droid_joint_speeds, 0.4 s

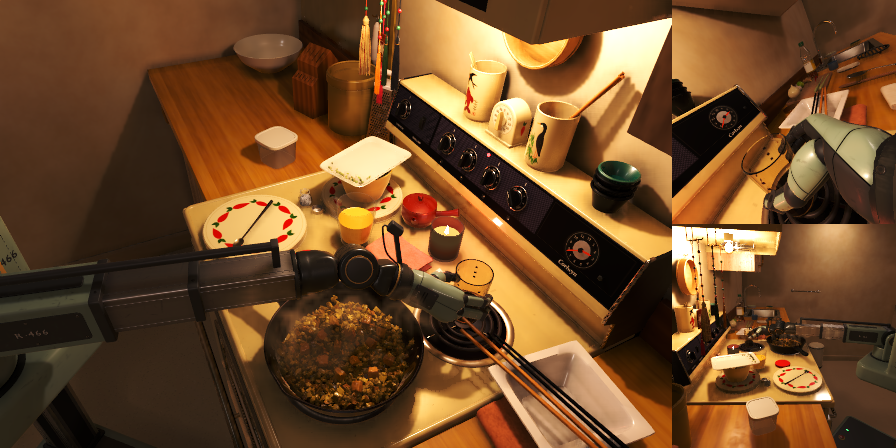R joints -31 90 118 131 -33 -27 108, 803 423 1001, 49 72 -48, 83 -56 0, 57, tips 16 5 124, 24 78 126, 6 76 126, -10 43 56. Torso joints 577. Camera 782 -243 1676, -26 72 -64, 94 34 0

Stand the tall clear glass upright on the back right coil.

[0.00, 0.00, 0.000, 0.000, 0.00, 0.00, 0.00, 0.37, 0.001, -0.013, 0.000, 0.000, 0.011, 0.000, 0.000, 0.011, 0.000, 0.000, 0.000, 0.000, 0.000]
